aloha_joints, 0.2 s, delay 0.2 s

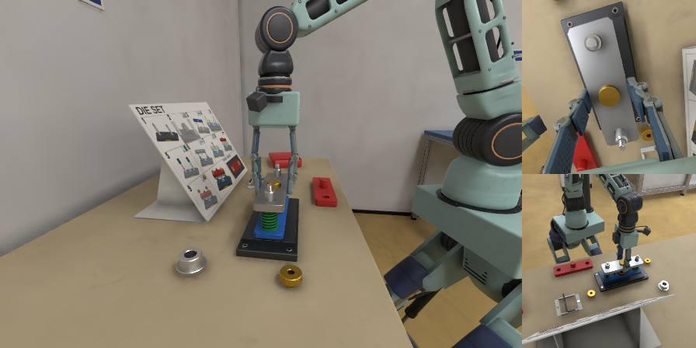R joints 14 20 18 99 -7 62 -71, 505 0 103, 0 0 -100, 97 -23 0, 55. Torso joints 252. Base. Camera 565 467 272, -7 -95 -30, -100 7 -1
[0.249, 0.343, 0.310, 1.729, -0.119, 1.085, -1.237, 0.40, 0.252, 0.000, 0.000, 0.000]

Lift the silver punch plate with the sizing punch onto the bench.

[0.251, 0.332, 0.311, 1.720, -0.114, 1.104, -1.240, 0.33, 0.252, 0.000, 0.000, 0.000]
